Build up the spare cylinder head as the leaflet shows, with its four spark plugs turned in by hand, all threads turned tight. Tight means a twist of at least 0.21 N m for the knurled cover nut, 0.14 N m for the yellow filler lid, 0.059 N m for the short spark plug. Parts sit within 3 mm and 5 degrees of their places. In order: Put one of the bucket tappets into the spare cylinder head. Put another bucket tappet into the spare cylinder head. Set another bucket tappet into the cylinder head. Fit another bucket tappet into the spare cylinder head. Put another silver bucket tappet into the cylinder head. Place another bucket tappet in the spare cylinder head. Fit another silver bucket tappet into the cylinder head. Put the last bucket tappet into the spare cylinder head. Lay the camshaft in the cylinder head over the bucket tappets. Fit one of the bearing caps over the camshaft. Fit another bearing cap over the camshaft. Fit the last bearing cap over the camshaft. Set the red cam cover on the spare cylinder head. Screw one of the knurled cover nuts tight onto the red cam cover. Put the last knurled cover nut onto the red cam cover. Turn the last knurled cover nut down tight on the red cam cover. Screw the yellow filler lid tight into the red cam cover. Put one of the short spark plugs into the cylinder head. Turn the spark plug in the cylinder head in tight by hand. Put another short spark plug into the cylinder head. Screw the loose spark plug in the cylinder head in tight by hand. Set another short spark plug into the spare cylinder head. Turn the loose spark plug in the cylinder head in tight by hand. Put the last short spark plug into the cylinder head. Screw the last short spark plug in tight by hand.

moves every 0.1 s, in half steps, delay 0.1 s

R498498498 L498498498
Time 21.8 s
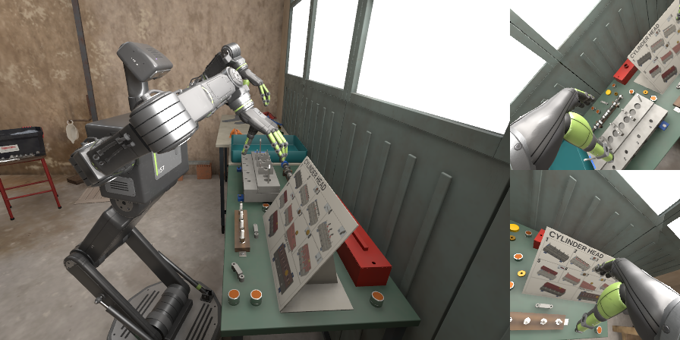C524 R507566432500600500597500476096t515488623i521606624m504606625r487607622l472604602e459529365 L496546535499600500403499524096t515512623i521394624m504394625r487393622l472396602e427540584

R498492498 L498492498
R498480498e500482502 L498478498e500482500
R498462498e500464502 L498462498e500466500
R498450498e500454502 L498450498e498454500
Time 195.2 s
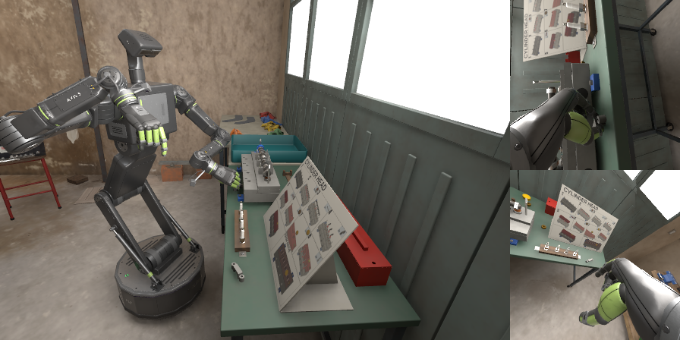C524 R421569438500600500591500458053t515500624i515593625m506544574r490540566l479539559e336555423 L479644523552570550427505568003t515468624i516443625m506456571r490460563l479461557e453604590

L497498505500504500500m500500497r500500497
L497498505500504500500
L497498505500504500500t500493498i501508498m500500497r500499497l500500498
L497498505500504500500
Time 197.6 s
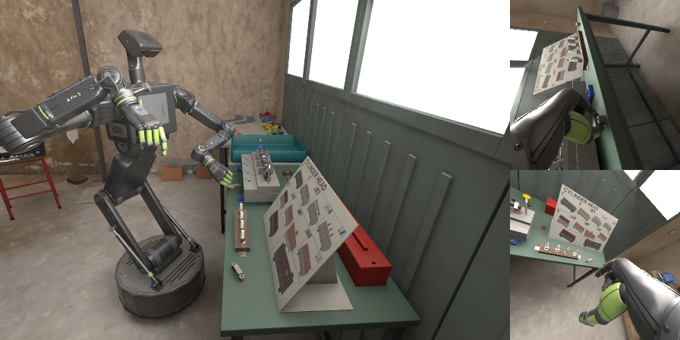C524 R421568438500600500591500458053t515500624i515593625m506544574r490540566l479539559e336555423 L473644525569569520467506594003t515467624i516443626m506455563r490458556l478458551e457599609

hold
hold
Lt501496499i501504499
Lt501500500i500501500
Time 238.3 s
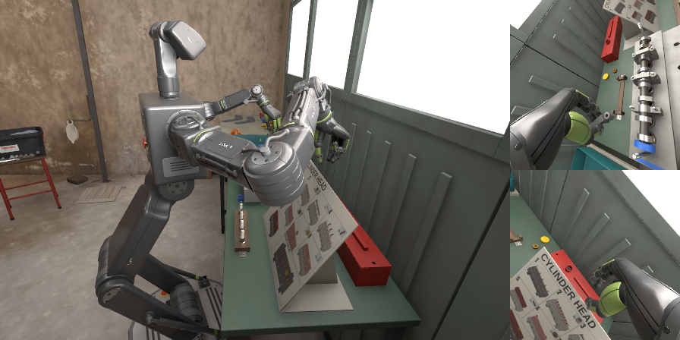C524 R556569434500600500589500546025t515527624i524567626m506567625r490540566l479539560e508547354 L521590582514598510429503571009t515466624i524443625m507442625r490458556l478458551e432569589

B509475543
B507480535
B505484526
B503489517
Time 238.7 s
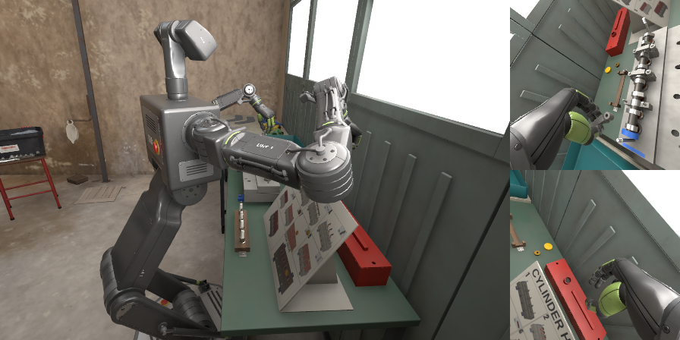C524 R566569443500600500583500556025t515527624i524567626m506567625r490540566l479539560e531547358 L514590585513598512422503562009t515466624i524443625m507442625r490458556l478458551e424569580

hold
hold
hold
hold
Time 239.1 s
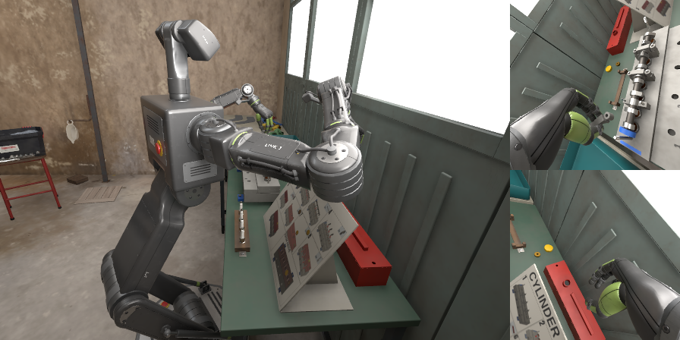C524 R568569445500600500581500558025t515527624i524567626m506567625r490540566l479539560e535547359 L512590586513598512420503560009t515466624i524443625m507442625r490458556l478458551e422569578

hold
hold
L497498487500512500500
L493498475500526500500
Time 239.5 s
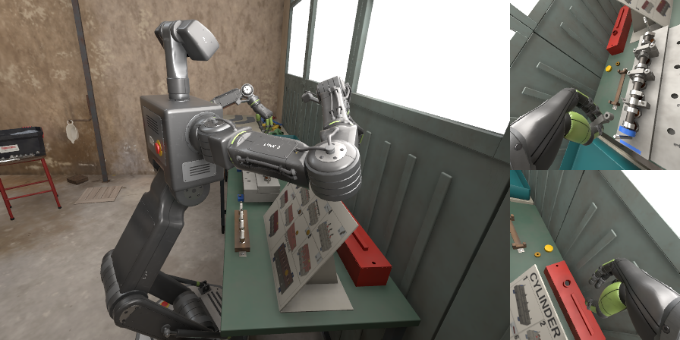C524 R568569445500600500581500558025t515527624i524567626m506567625r490540566l479539560e535547359 L512590586513599512421503561009t515466624i524443625m507442625r490458556l478458551e422569578

L491498469500534500500
L493498468500536500500
L493498468500536500500
L493498468500536500500
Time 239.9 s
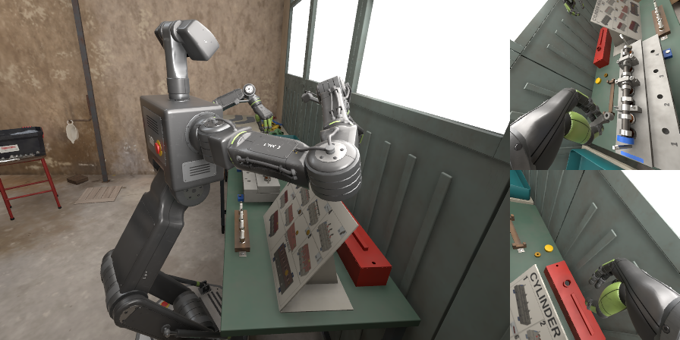C524 R568569445500600500581500558025t515527624i524567626m506567625r490540566l479539560e535547359 L511590579515598508439503579009t515466624i524443625m507442625r490458556l478458551e425570577

L493502468500538500500t501482494i499509497r500499500
L494506469500538500500
L494512472500538500500
L495518474500536500500
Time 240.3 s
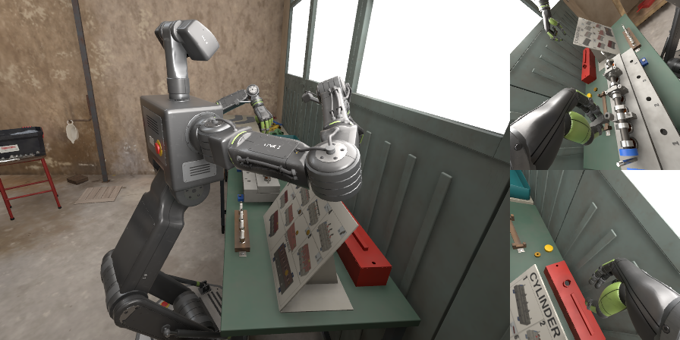C524 R568569445500600500581500558025t515527624i524567626m506567625r490540566l479539560e535547359 L510591572517598504463503593009t515466624i524443625m507442625r490457556l478458551e429570576

L493526475500536500500
L493534478500534500500
L495540484500522500500
L497540492500510500500
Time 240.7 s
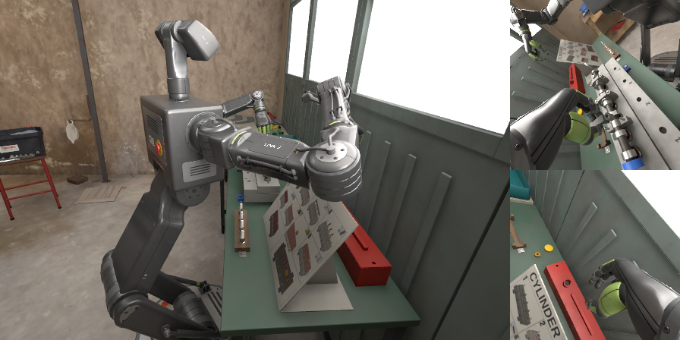C524 R568569445500600500581500558025t515527624i524567626m506567625r490540566l479539560e535547359 L509596567518598499486503599009t515467624i524443625m507442625r490457556l478458551e434573575

L496526498
L497506500
hold
hold
L497500500
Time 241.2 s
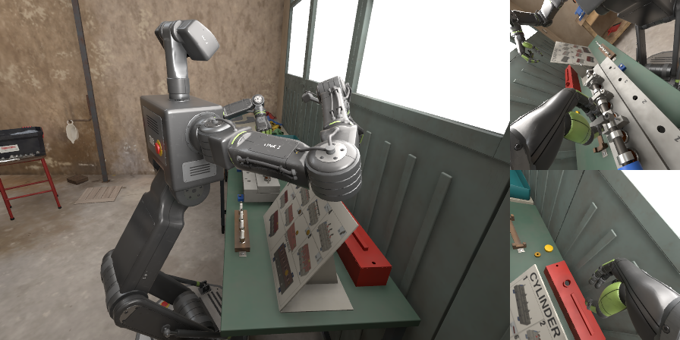C524 R568569445500600500581500558025t515527624i524567626m506567625r490540566l479539560e535547359 L509602566517598498491503600009t515467624i524443625m507442625r490457556l478458551e434575574

L497504500499498498500
L497508500499496498500
L497508500
L497506500
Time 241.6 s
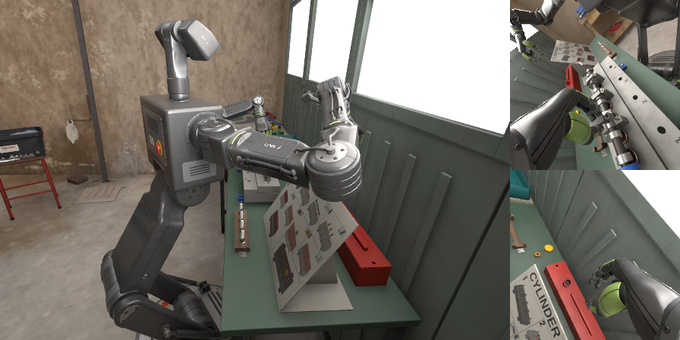C524 R568569445500600500581500558025t515527624i524567626m506567625r490540566l479539560e535547359 L509604566518598498489504599009t515467624i524443625m507442625r490457556l478458551e433576574

L497506500
L497506500
L497506500
L497506500
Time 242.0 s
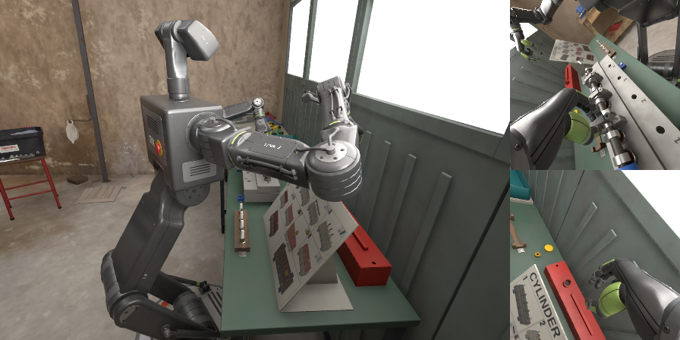C524 R568569445500600500581500558025t515527624i524567626m506567625r490540566l479539560e535547359 L509606566518598498489504599009t515467624i524443625m507442625r490457556l478458551e433577574

L497506500
L497506500
L497506500t503481494
L497504500
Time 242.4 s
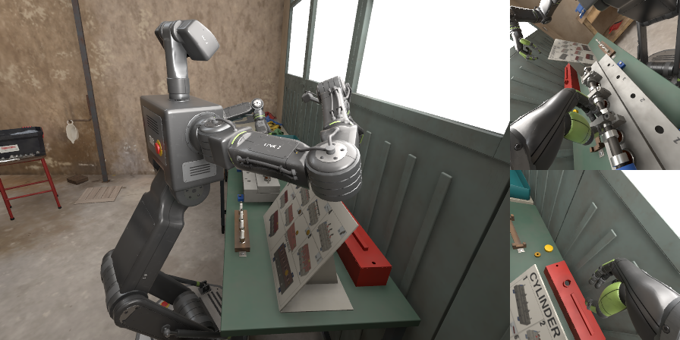C524 R568569445500600500581500558025t515527624i524567626m506567625r490540566l479539560e535547359 L509607566518598498489504599009t515467624i524443625m507442625r490457556l478458551e433578573

Le501496502
hold
L497498500
hold
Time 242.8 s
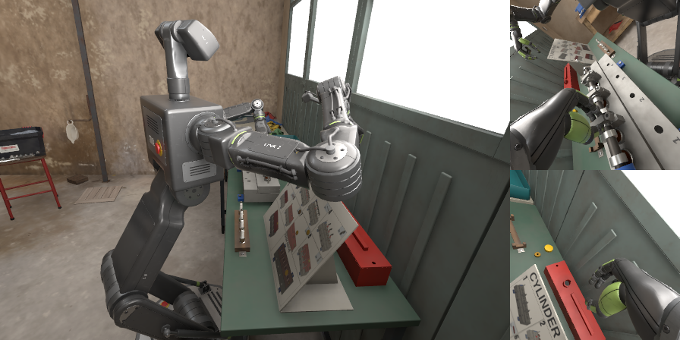C524 R568569445500600500581500558025t515527624i524567626m506567625r490540566l479539560e535547359 L509608566518598498489504599009t516466624i525443625m507442625r490457556l478458551e432577574

hold
Lt501486495i498507497m499507497
Lt500495499i499502499m500503499
Lt500501500i500499500m500499500
Lt500503500i500497500m500497500
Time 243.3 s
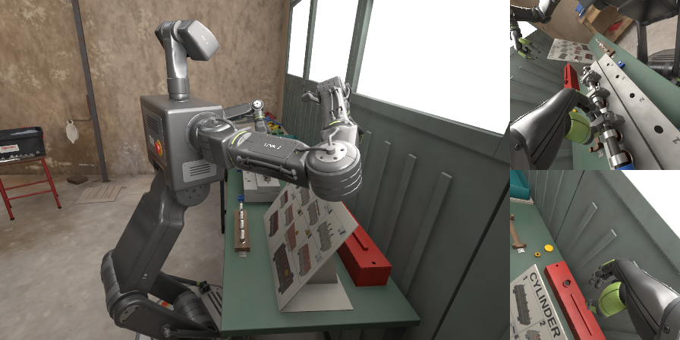C524 R568569445500600500581500558025t515527624i524567626m506567625r490540566l479539560e535547359 L509608566518598498489504599010t515467624i524442625m507442625r490457556l478458551e432578574

Lt500505500i501495500m500495500
Lt500516499i500483499m500485499r500501502l500502504
Lt500526500i499478501m500478500r500502506l500501503
Lt500524500i499474500m500474500r500501504l501502506
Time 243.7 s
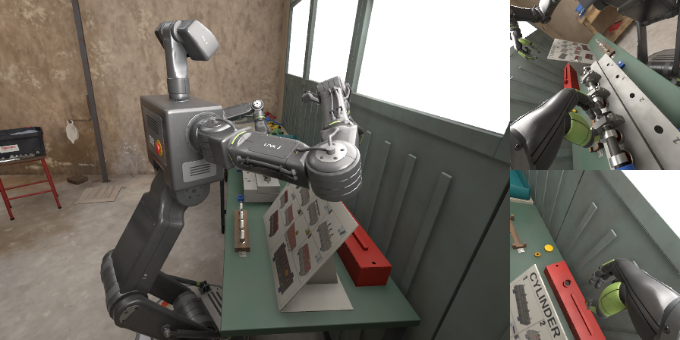C524 R568569445500600500581500558025t515527624i524567626m506567625r490540566l479539560e535547359 L509608566518598498489504599030t515477624i525432625m507432625r490458557l478459552e432578574

Lr500501503l501501503
Lr500502504l500500502
Ll500500502
hold
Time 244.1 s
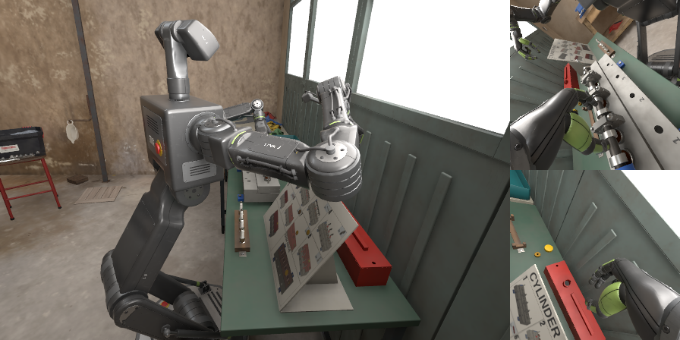C524 R568569445500600500581500558025t515527624i524567626m506567625r490540566l479539560e535547359 L509608566518598498489504599071t515497625i524411625m507410625r490460563l478460556e432578574

Lr500500502
Lr500499501l500500502
L497494500r500499501
L494470502500494500500r500499501
L490448503500484500500
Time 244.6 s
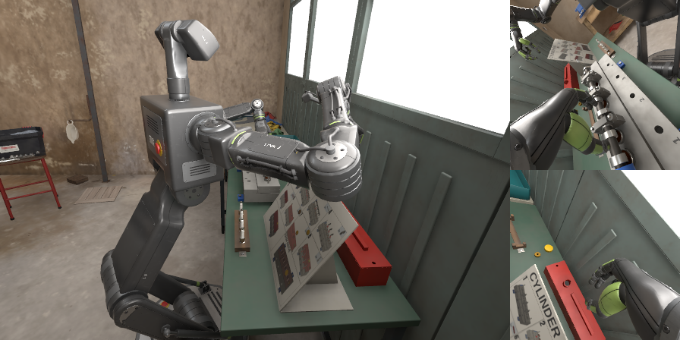C524 R568569445500600500581500558025t515527624i524567626m506567625r490540566l479539560e535547359 L509607566518598498489504599072t515497624i524410625m507410625r490460566l478460559e432578574

L481450502500474500500
L475462504500466500500
L474472505500464500500
L475476507500464500500
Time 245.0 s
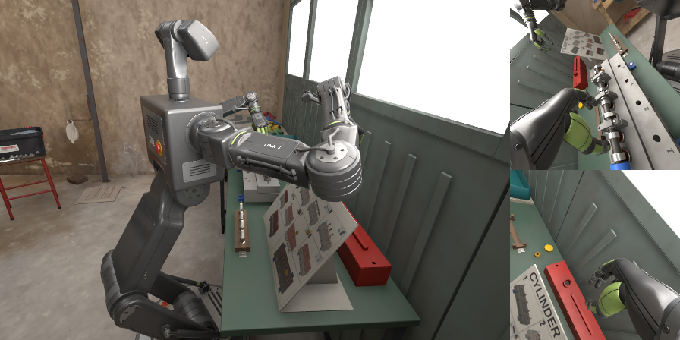C524 R568569445500600500581500558025t515527624i524567626m506567625r490540566l479539560e535547359 L505598567518598502468503595072t515497624i524410625m507410625r490460566l478460559e426575576

L475478507499464498500e449488509
L475478507499462498500
L474480505500462500500
L475478504500464500500
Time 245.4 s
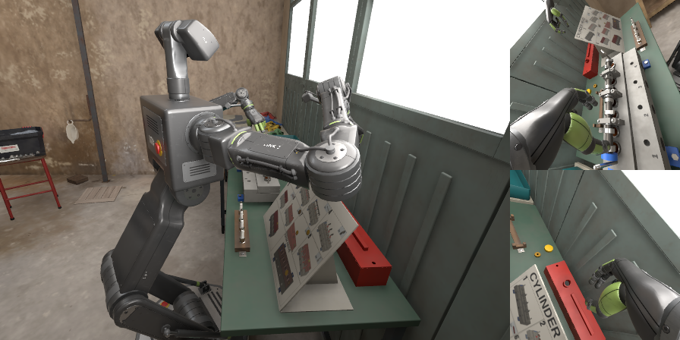C524 R568569445500600500581500558025t515527624i524567626m506567625r490540566l479539560e535547359 L500593569517598507443504582072t515497624i524410625m507410625r490460566l478460559e414573578

L476478505500464500500
L475478507500464500500
L475478507500464500500
L476478505500464500500
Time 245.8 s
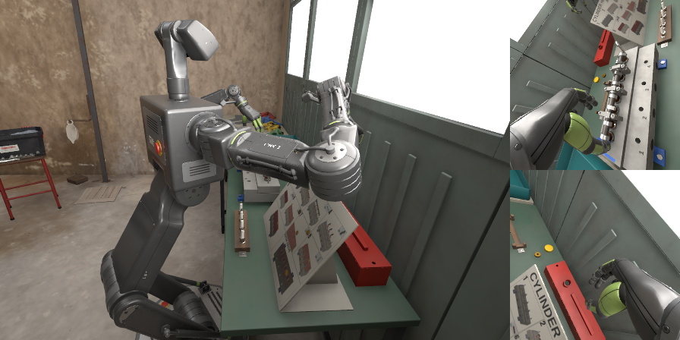C524 R568569445500600500581500558025t515527624i524567626m506567625r490540566l479539560e535547359 L496590570514598511425503566072t515497624i524410625m507410625r490460566l478460559e404570578

L477478503499464498500
L475478504499464498500
L475478507500462500500
L476478505500464500500
